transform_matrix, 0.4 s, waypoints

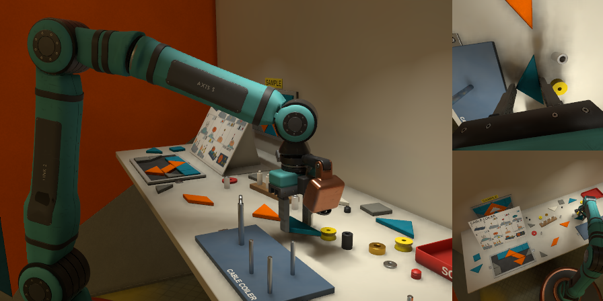R 417 -513 38, 0 0 -100, 97 -24 0, 48. Camera -245 -1051 389, 64 74 -22, 75 -66 -3
matrix: 0.236 0.972 0.000 0.417 0.972 -0.236 -0.001 -0.513 -0.001 0.000 -1.000 0.038; gripper: 0.048

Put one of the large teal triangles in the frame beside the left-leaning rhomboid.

matrix: 0.237 0.972 0.002 0.431 0.972 -0.237 0.006 -0.426 0.006 0.001 -1.000 0.071; gripper: 0.043
